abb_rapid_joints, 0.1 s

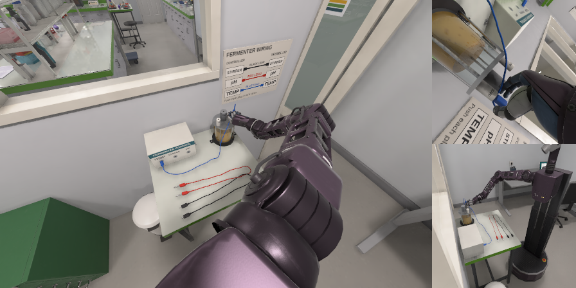R joints 23 81 -77 66 -103 -54 109, 444 -586 205, 80 -60 -3, 60 80 -1, 25, tips 13 20 104, 20 58 105, 5 58 105, -9 34 55, -18 33 50. Torso joints 768. Base. Head -48 51. Camera 101 -61 704, 43 -47 -77, -74 -67 0
MoveAbsJ [22.9,80.7,-77.2,66.3,-103.2,-54.4,108.6], vmax, fine, tool0;
g_MoveTo 25.4;
Set_thumb [12.8,20.2,104.3];
Set_index [20.4,58.4,105.4];
Set_middle [5.2,57.9,105.1];
Set_ring [-8.6,33.7,55.2];
Set_little [-18.1,32.6,50.0];
Set_torso [767.7];
Set_base [0.0,0.0,0.0];
Set_head [-47.9,50.6];

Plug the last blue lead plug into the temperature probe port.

MoveAbsJ [22.9,84.0,-76.7,70.8,-101.9,-53.5,107.2], vmax, fine, tool0;
g_MoveTo 25.5;
Set_thumb [13.2,20.0,104.0];
Set_index [20.3,58.5,105.7];
Set_middle [5.2,58.3,105.0];
Set_ring [-8.7,33.3,54.8];
Set_little [-17.5,32.8,49.4];
Set_base [0.1,0.0,0.0];
Set_head [-47.7,50.6];
